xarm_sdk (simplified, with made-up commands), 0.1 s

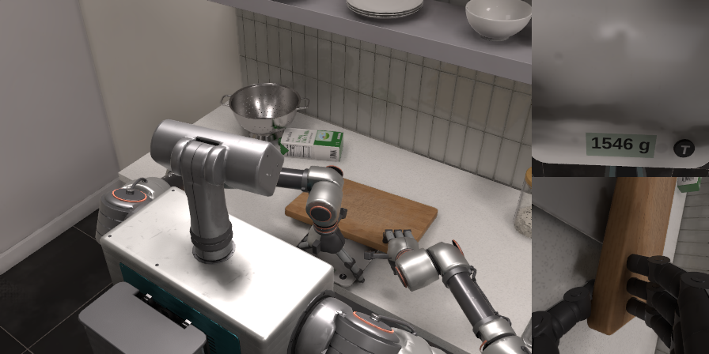R 623 -47 53, 66 54 -52, 42 31 85, 20, tips 0 -25 144, 23 14 146, 0 12 145, -23 11 145. L 508 78 9, 13 2 -99, 1 -100 -2, 126, tips 0 94 132, 23 -91 135, 0 -91 135, -23 -91 135. Base. Camera -425 -529 1149, 60 52 -61, 62 -78 -5
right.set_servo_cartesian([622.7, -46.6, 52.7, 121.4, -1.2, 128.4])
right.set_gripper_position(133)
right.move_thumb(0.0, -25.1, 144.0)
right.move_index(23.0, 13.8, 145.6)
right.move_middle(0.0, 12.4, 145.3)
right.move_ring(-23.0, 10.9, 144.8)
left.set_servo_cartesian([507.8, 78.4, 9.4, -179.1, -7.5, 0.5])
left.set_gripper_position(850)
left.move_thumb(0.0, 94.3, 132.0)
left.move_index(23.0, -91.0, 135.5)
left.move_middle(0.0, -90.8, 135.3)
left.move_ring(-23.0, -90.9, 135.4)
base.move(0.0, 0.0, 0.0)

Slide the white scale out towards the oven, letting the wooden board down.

right.set_servo_cartesian([623.8, -50.6, 49.9, 120.2, -6.3, 128.0])
right.set_gripper_position(31)
right.move_thumb(0.0, 0.3, 133.1)
right.move_index(23.0, -0.2, 139.6)
right.move_middle(0.0, 2.1, 141.3)
right.move_ring(-23.0, 5.9, 142.8)
left.set_servo_cartesian([494.3, 123.1, 8.3, -178.2, -7.1, 0.0])
left.move_thumb(0.0, 68.1, 144.9)
left.move_index(23.0, -79.7, 141.3)
left.move_middle(0.0, -78.5, 141.9)
left.move_ring(-23.0, -78.4, 142.0)
base.move(0.0, -0.1, 0.0)
